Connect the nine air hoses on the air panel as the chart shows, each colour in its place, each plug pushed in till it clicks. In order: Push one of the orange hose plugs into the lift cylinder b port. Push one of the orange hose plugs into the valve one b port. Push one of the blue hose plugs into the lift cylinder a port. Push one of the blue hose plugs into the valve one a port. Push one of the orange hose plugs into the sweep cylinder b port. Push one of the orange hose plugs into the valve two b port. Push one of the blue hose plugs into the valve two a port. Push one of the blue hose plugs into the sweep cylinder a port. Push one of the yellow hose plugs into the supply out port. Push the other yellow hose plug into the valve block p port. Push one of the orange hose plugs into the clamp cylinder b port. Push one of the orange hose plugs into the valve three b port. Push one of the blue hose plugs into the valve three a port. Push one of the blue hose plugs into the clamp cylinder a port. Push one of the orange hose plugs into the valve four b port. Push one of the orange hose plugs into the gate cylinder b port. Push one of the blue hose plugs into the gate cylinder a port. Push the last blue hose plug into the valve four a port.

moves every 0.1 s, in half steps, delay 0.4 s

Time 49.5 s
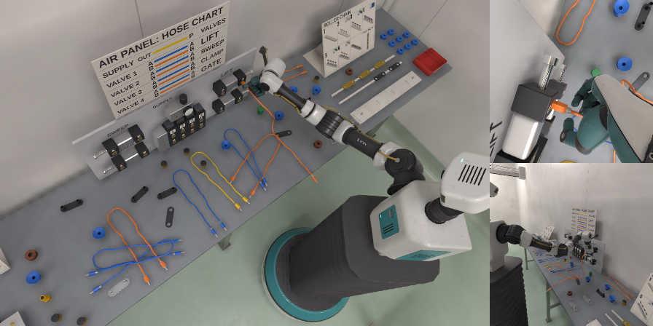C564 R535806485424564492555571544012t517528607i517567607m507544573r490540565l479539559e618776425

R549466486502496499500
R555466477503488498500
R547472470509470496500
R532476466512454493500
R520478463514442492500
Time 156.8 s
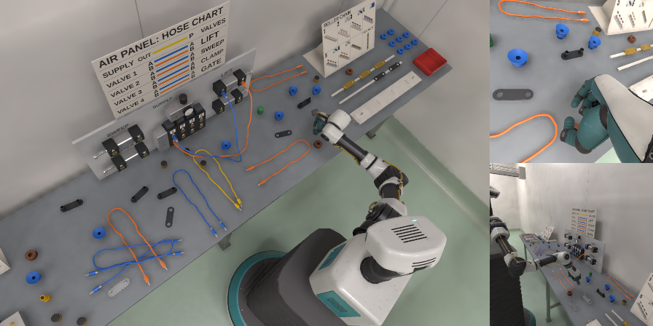C564 R612834451477596485519520596008t518530606i518564608m506543574r490540566l479539559e669785368

B529568499
B529568499
B528566499
B527563499
B526559499
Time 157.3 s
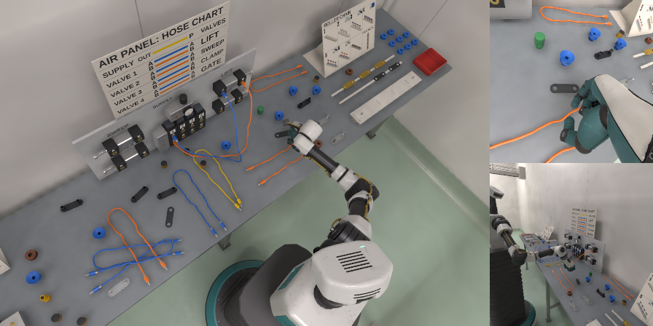C564 R579834435477596485519520596008t518530606i518564608m506543574r490540566l479539559e636785353

B524554499
B520548500
B518542500
B515536500
B511527499
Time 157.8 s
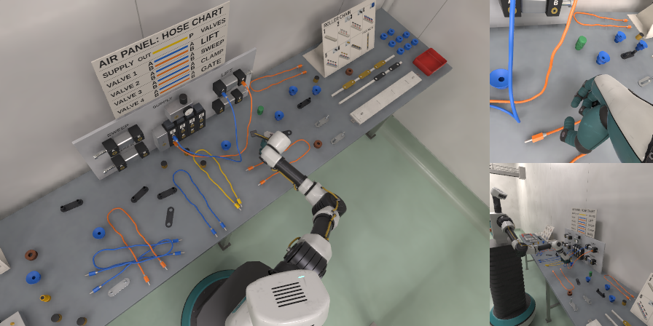C564 R549834421477596485519519596008t518530606i518564608m506543574r490540566l479539559e605785338

B508519499
B505510500
hold
hold
hold
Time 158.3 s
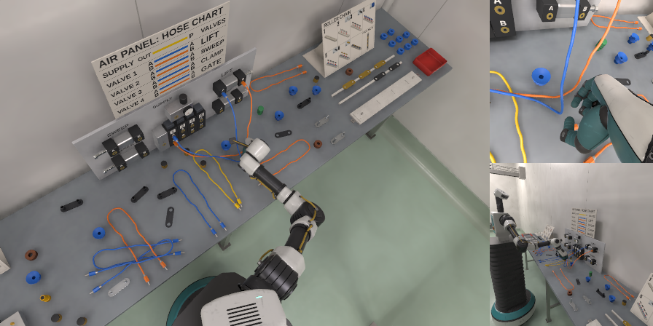C564 R535834414477596485519519596008t518530606i518564608m506543574r490540566l479539559e588785330

hold
hold
hold
hold
hold
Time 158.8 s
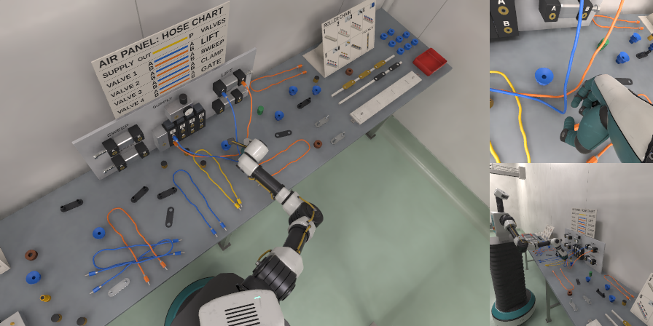C564 R534834415477596485519520596008t518530606i518564608m506543574r490540566l479539559e587785330

hold
hold
hold
R513498505497488503500
R529502515494476507500
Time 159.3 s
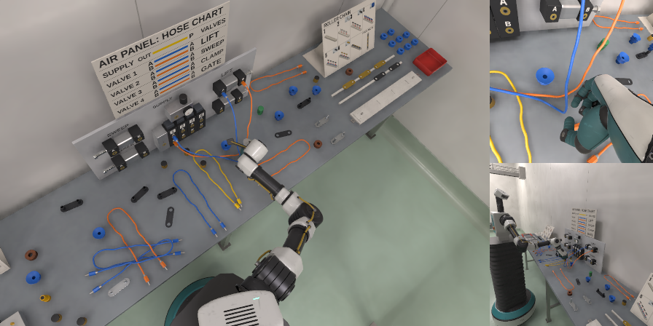C564 R534834414477596485519520596008t518530606i518564608m506543574r490540566l479539559e587785330

R548504523493464511500
R556506523494456517500
R562510518500454520500
R563518510505456524500
R559530501511462523500
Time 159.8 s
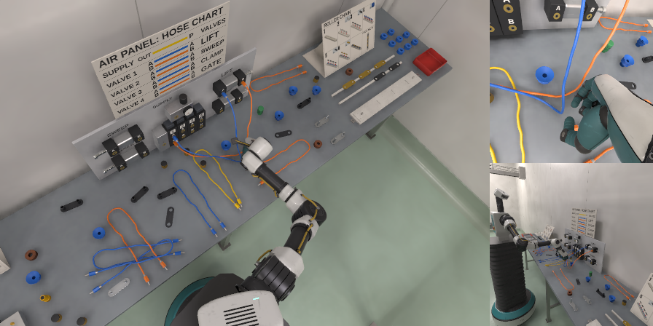C564 R540835417476594477502524597008t518530606i518564608m506543574r490540566l479539559e591779332

R553542491515468524500
R544548485518474520500
R535548481519480517500
R522540482520486513500
R514530485516490510500
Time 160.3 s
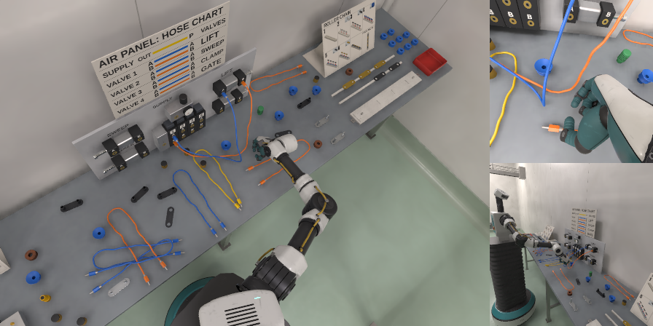C564 R553841419468591473469517594008t518530606i518564608m506543574r490540566l479539559e596770334

R506516491511494507500
R499504494
hold
hold
hold
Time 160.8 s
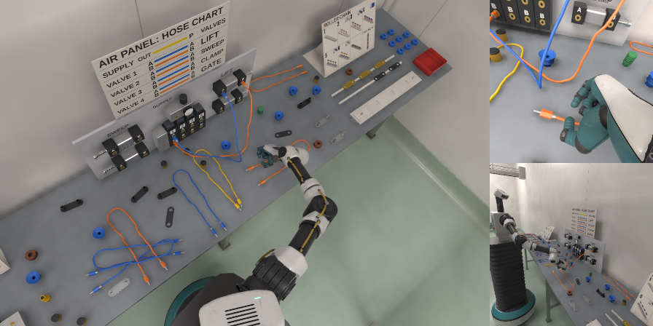C564 R559851417460590481457500590008t518530606i518564608m506543574r490540566l479539559e596773332

hold
hold
R497494495
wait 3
R489508495500496500500
R479522493500492500500
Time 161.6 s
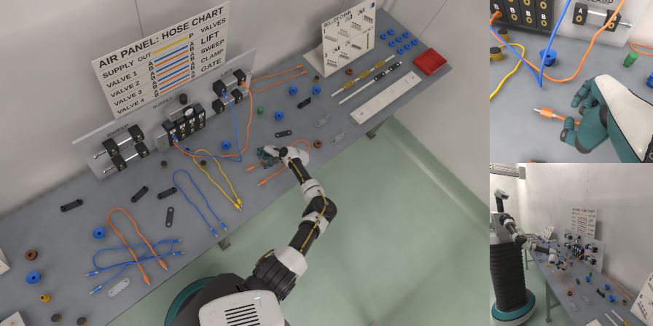C564 R558851416460590482457500590008t518530606i518564608m506543574r490540566l479539559e596773332

R470534489500490500500
R470536489500490500500
R476534490
R485530493500496500500
R493524494
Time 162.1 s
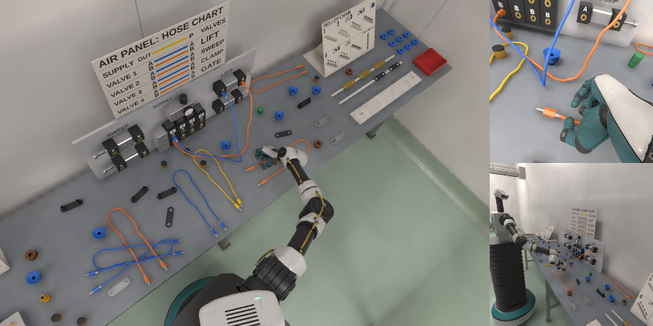C564 R556855416461590480453499588008t518530606i518564608m506543574r490540566l479539559e592778332

R497518495
R497508495
hold
hold
Rt500505500i501495500
